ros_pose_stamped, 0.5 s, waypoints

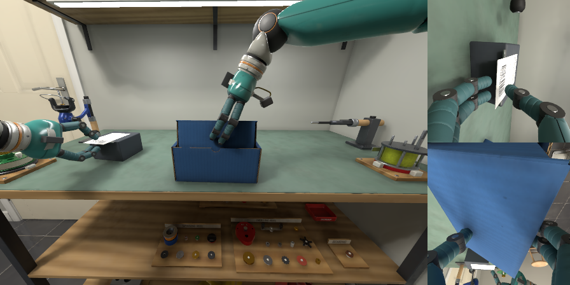R 563 -12 913, 6 45 -89, -100 2 -6, 76, tips 0 -46 145, 12 49 147, -12 45 147. L 607 373 861, 90 -16 -40, 40 -7 92, 18, tips 0 17 146, 12 -18 147, -12 -18 147. Base. Head 0 20. Camera 196 0 1011, 94 0 -34, 0 -100 0
right_pose: {position: {x: 0.5631, y: -0.0118, z: 0.9130}, orientation: {x: -0.685, y: 0.691, z: 0.140, w: 0.184}}
right_gripper: {position: 0.0760}
right_thumb: {thumb_x: 0.0000, thumb_y: -0.0460, thumb_z: 0.1446}
right_index: {index_x: 0.0115, index_y: 0.0489, index_z: 0.1467}
right_middle: {middle_x: -0.0115, middle_y: 0.0453, middle_z: 0.1465}
left_pose: {position: {x: 0.6067, y: 0.3732, z: 0.8608}, orientation: {x: 0.642, y: 0.538, z: 0.349, w: 0.420}}
left_gripper: {position: 0.0183}
left_thumb: {thumb_x: 0.0000, thumb_y: 0.0173, thumb_z: 0.1457}
left_index: {index_x: 0.0115, index_y: -0.0179, index_z: 0.1468}
left_middle: {middle_x: -0.0115, middle_y: -0.0182, middle_z: 0.1467}
base: {forward: 0.0000, left: 0.0000, turn_left: 0.000}
head: {pan: 0.001, tilt: 0.349}

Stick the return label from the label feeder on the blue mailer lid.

right_pose: {position: {x: 0.5537, y: -0.0100, z: 0.8970}, orientation: {x: -0.677, y: 0.710, z: 0.146, w: 0.125}}
right_gripper: {position: 0.0943}
right_thumb: {thumb_x: 0.0000, thumb_y: -0.0580, thumb_z: 0.1455}
right_index: {index_x: 0.0115, index_y: 0.0537, index_z: 0.1468}
right_middle: {middle_x: -0.0115, middle_y: 0.0527, middle_z: 0.1465}
left_pose: {position: {x: 0.6187, y: 0.3682, z: 0.8578}, orientation: {x: 0.642, y: 0.538, z: 0.350, w: 0.420}}
left_gripper: {position: 0.0000}
left_thumb: {thumb_x: 0.0000, thumb_y: 0.0061, thumb_z: 0.1457}
left_index: {index_x: 0.0115, index_y: -0.0079, index_z: 0.1468}
left_middle: {middle_x: -0.0115, middle_y: -0.0092, middle_z: 0.1468}
base: {forward: -0.0002, left: 0.0000, turn_left: 0.000}
